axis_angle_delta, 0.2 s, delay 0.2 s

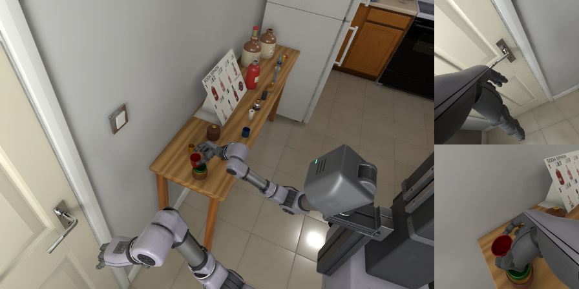R 631 -413 907, 63 40 -67, 55 -84 2, 30, tips 15 14 124, 23 74 126, 5 45 62, -12 43 56, -28 40 51. L 628 148 1062, 0 0 -100, -100 0 0, 96, tips 15 12 123, 26 -105 124, 5 -106 125, -16 -106 122, -40 -102 103. Base. Camera 352 398 1892, 16 -68 -72, -94 -32 9

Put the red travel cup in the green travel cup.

right position: -1.9 -1.2 -0.7; rotation: 0.86 -0.39 -0.33 11.2; gripper: 1.5; thumb: 0.2 1.5 -0.2; index: -0.1 -1.5 -0.3; middle: 0.0 0.0 0.0; ring: 0.0 0.0 0.0; little: 0.0 -0.1 0.0
left position: 0.0 0.0 0.0; rotation: 0.84 -0.52 0.17 0.1
base: 0.0 0.0 0.0
